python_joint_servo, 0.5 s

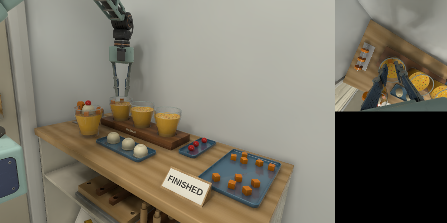R joints -26 46 -2 66 2 67 -21, 593 263 145, 0 0 -100, 71 -70 0, 25. Torso joints 409. Base. Camera -2 -445 298, 77 59 -25, 62 -78 6
arm.servo_j([-0.456, 0.810, -0.039, 1.156, 0.034, 1.173, -0.375])
arm.gripper.move(0.025)
torso.move(0.409)
base.move(0.000, 0.000, 0.000)

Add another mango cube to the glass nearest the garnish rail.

arm.servo_j([-0.396, 0.635, -0.121, 1.397, 0.086, 1.115, -0.295])
arm.gripper.move(0.026)
torso.move(0.408)
